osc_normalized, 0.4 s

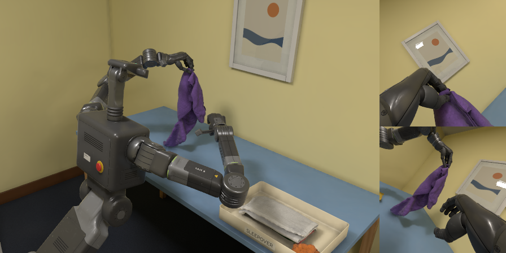R 488 -116 1042, 42 57 -71, 42 56 71, 42, tips 15 18 125, 21 75 125, 4 76 125, -12 76 121, -28 78 109. L 573 119 1260, 65 -24 -72, -68 25 -69, 4, tips 16 -34 125, 22 -52 126, 3 -53 126, -13 -48 122, -28 -49 109. Base. Camera -680 -1166 1721, 64 66 -40, 72 -69 3

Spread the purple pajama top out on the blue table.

[-0.001, -0.003, -0.001, 0.000, 0.000, 0.000, 0.12, 0.000, 0.000, 0.000, 0.000, 0.000, 0.000, 0.000, 0.000, 0.000, 0.000, 0.000, 0.000, 0.000, 0.000, 0.000, -0.038, -0.058, 0.003, -0.004, -0.013, -0.016, 1.00, 0.000, 0.000, 0.000, 0.000, 0.000, 0.000, 0.000, 0.000, 0.000, 0.000, 0.000, 0.000, 0.000, 0.000, 0.000, 0.000, 0.000, 0.000]
